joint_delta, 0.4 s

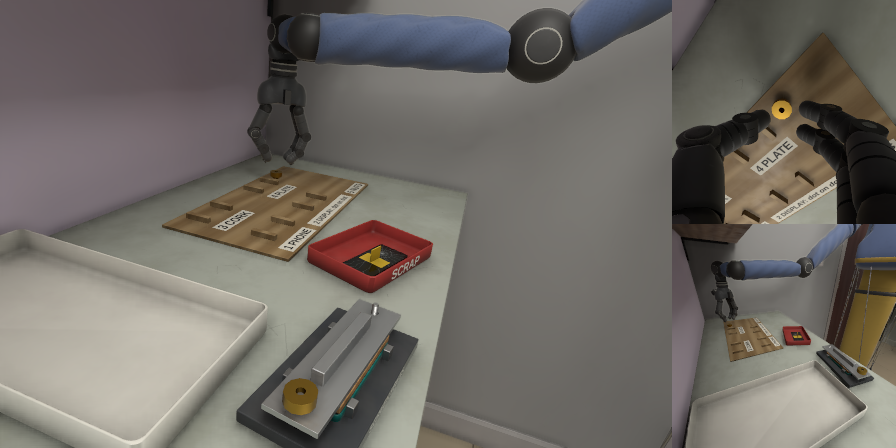R joints 44 19 17 45 36 -91 104, 897 -696 66, 0 0 -100, -97 -24 0, 31, tips 0 -27 176, 15 26 178, -15 26 178. Torso joints 930. Base. Camera 919 308 318, -16 -91 -39, -99 13 11

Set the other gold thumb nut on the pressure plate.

R507497507480495520503501t500500500i500500500m500500500 B500500500
